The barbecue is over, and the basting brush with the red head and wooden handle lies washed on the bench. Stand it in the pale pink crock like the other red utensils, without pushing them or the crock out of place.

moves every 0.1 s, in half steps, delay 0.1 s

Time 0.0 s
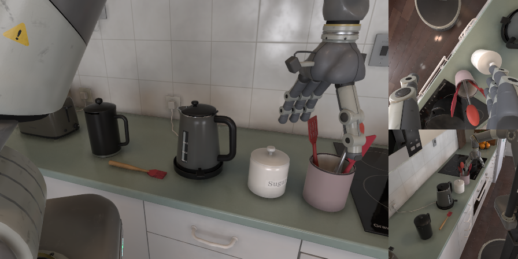C523 R566551370500600500477500597152t500408676i530590678m500590678r470590678e496452307

hold
Ri500503499r500503499
Ri500513494r500513494
Ri500520490r500520490
Ri500528482r500528482
Ri500522485r500522485
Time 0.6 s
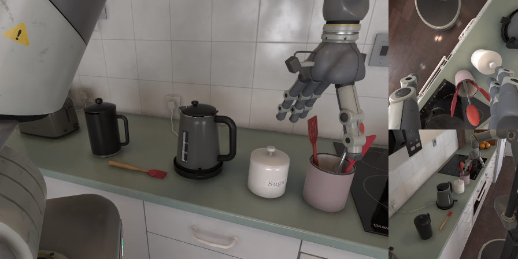C523 R566551370500600500477500597152t500407676i530613666m500590678r470613666e496452307

Ri500515489r500515489
Ri500508494r500508494
hold
Rt500501500m500499500
R495502503500498500500t500509500m500491500
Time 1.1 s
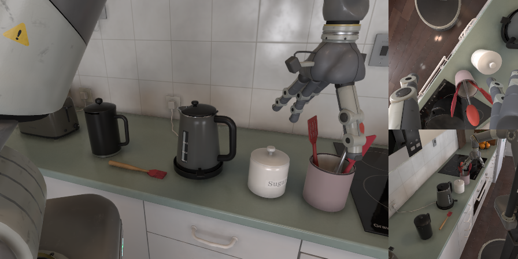C523 R566551370500600500477500597152t500407676i530625657m500590678r470625657e496452307

R487504505500492500500t500512500m500488500
R471510514500484500500t500511500m500489500
R456514525500476500500t500509499m500490499
R444518532498468501500t500508499m500489499
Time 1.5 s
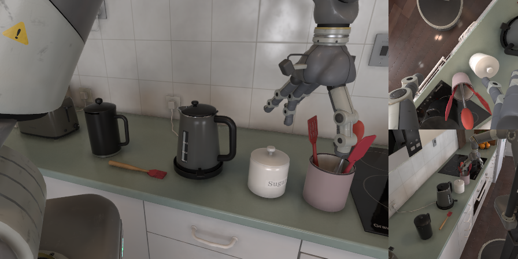C523 R559554374500600500463500593129t500421676i530625657m500574678r470625657e494451308

R439520534498464501500t500507500m500489500
R435524535498462501500t500507500m500488500
R433524536500462500500t500507500m500488500
R435522535501462502500t500508500m500488500
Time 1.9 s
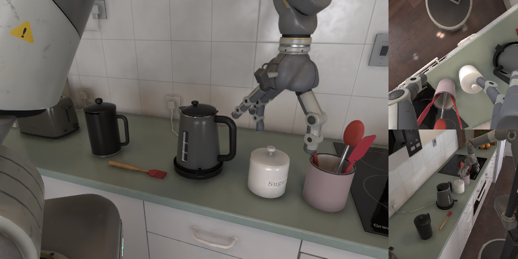C523 R544559382500600499438501578107t500429676i530625657m500560678r470625657e491450309

R435522535501462502500t500508500m500488500
R435522535498464501500t500508500m500488499
R435522535498464501500t500509499m500488494
R431522532501462502500t500509500m500488489
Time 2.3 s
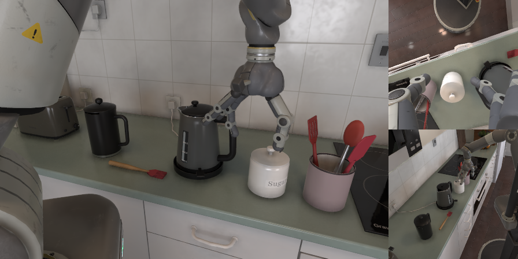C523 R531563388500600498420501560086t500437676i530625657m500547676r470625657e490450312

R432522529501462502500t500510500m500487484
R431520528500462500500t500510500m500489487
R429520529500462500500t500510499m500490492
R427522525500464500500t500511493m500490498
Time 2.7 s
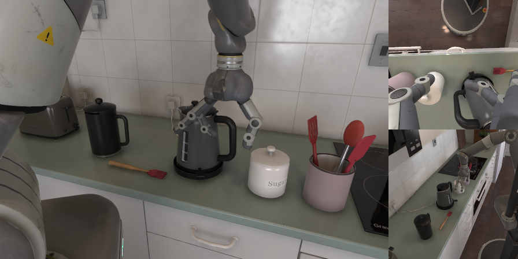C523 R514569395500600498405501531058t500449676i530625657m500530660r470625657e488450315

R428522523500464500500t500512488m500495500
R428522523500462500500t500512484m500495500
R428522523500462500500t500512487m500497500
R428524523498462501500t500510492
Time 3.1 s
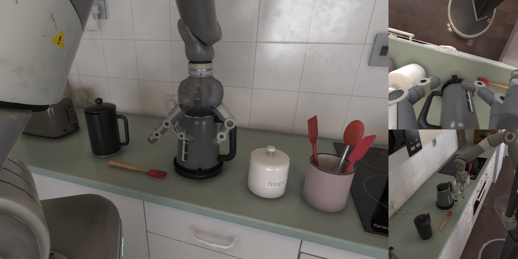C523 R500573400501600497400502506038t500463661i530625657m500525660r470625657e486451319

R427526521499464503500t500507497
R429526522501464502500t500506500
R432528522500462500500t500505501
R433528524500462500500t500504500i500499500m500498499r500499500
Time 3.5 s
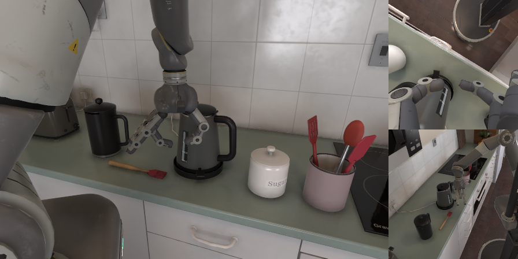C523 R482580405502600497403501474028t500472658i530625657m500524660r470625657e486454326

R436530525501462502500t500505499i500497502m500495498r500497502
R441532526501462502500t500500499i500499500m500498499r500499500
R445536529501464502500t500503499i500497503m500495498r500497503
R449538531502464503500t500500501i500502498m500503501r500502498
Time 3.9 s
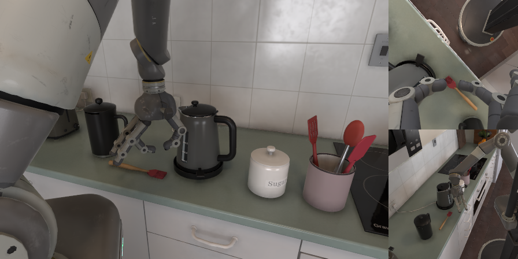C523 R471587410502600497413500451023t500474657i530623658m500520659r470623658e486459334

R451540532502462503500
R457540534501462502500
R462542538501464502500i500502499r500502499
R467546539499462503500i500501500r500501500
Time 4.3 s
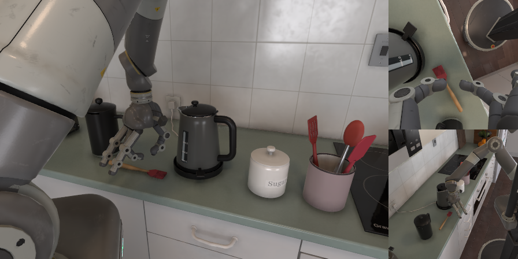C523 R460597419500600497434498425026t500474658i530626656m500523660r470626656e487468345

R472548539501462502500
R477548541502464503500
R481548540502466503500
R488544536503470501500
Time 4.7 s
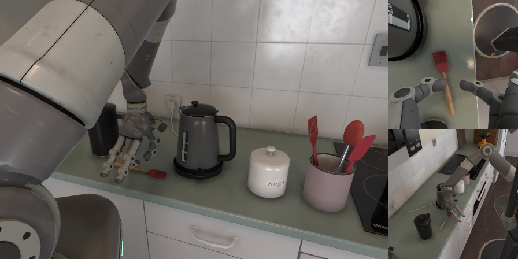C523 R455608428499600497456497410026t500474658i530625657m500523660r470625657e488479356

R493534529503476501500
R497522520503484501500
R500512512502492499500
R500506504502496499500
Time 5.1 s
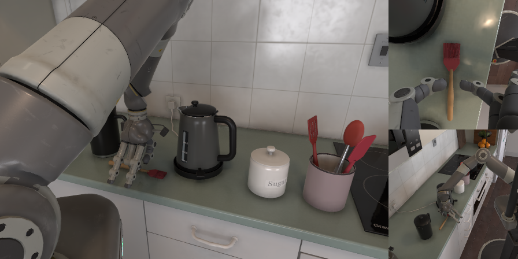C523 R454612432500600498466498406026t500474658i530625657m500523660r470625657e488485360

hold
hold
hold
hold
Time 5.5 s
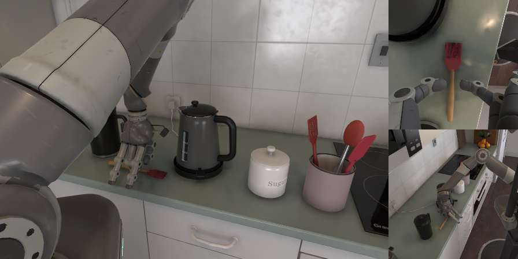C523 R454613432500600499467498406026t500474658i530625657m500523660r470625657e488485360

R502506499t500505500m500496501
R504514500t500505498i500499501m500493497r500499501
R504518500t500503500i500499500m500497500r500499500
R503518498t500504498i500499501m500493497r500499501
R502516499t500509495i500496503m500486493r500496503
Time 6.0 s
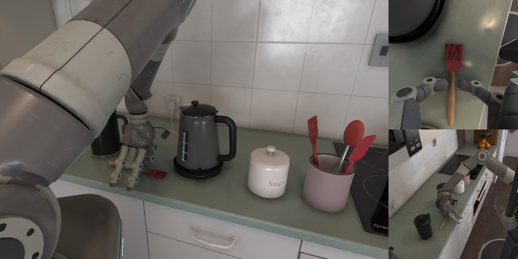C523 R455616432500600498467498406017t500478657i530622660m500518659r470622660e488487361

R500514500t500500499i500503498m500498500r500503498
R500510500t500499501i500503497m500505503r500503497
R500506500t500496503m500510506
hold
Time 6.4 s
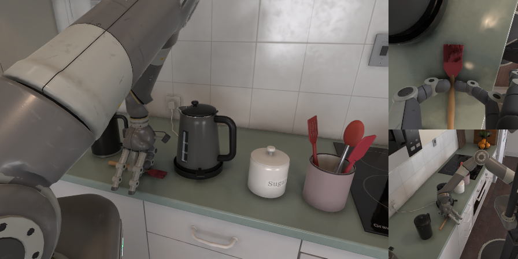C523 R455618432500600498467498406014t500480657i530624658m500517659r470624658e488489362

Rm500502501
hold
Rt500499501
Rt500504501m500496500
Rt500505501m500495500
R501500497
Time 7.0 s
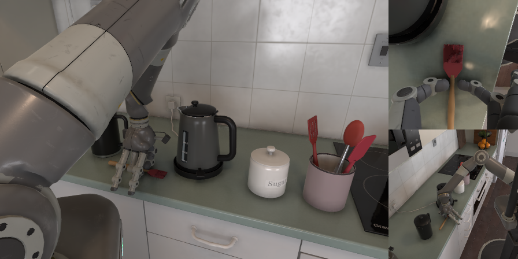C523 R455618432500600499467499406011t500482658i530624657m500516660r470624657e488488362

Rt500504500m500495500
Rt500503500m500495500
Rt500503500m500495500
Rt500500499m500498498
